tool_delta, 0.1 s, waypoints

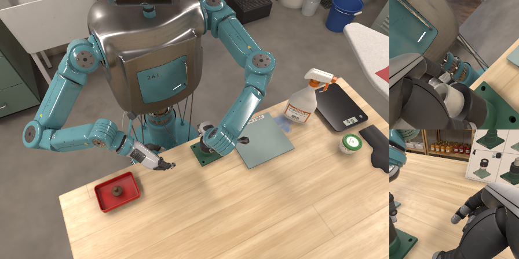R -82 827 399, 55 75 37, 56 -1 -83, 32, tips 15 14 124, 15 79 126, 7 44 74. L 58 884 488, -1 100 0, 37 0 -93, 50, tips 15 -14 124, 21 -80 125, 4 -79 125. Base. Camera 963, 1 85 52, 100 -1 0

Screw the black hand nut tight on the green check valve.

R500500500500500500499t500500500i500500500m500500500 L500498500500501555485t503464491i499524495m500511498 B500500500
